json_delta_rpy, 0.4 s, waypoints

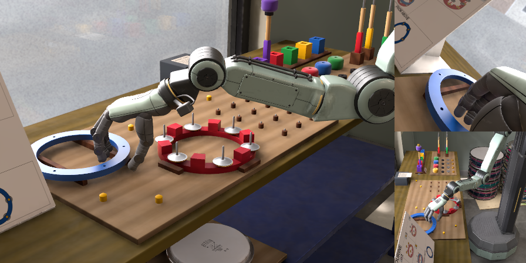R 636 462 822, 19 16 -97, 86 45 25, 44, tips 20 25 149, 27 88 150, 5 88 150, -16 89 146. Camera -97 1175 1320, 55 -74 -40, -80 -60 1

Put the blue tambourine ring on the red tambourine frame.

{"arm": {"position": {"x": 0.6, "y": 0.2, "z": -2.2}, "rotation": {"roll": 0.1, "pitch": 0.0, "yaw": 0.0}, "grip": 0.31, "thumb": {"thumb_x": 0.0, "thumb_y": 5.5, "thumb_z": 0.0}, "index": {"index_x": 0.0, "index_y": -3.5, "index_z": 0.0}, "middle": {"middle_x": 0.0, "middle_y": -4.5, "middle_z": 0.0}, "ring": {"ring_x": 0.0, "ring_y": -4.6, "ring_z": 0.0}}}
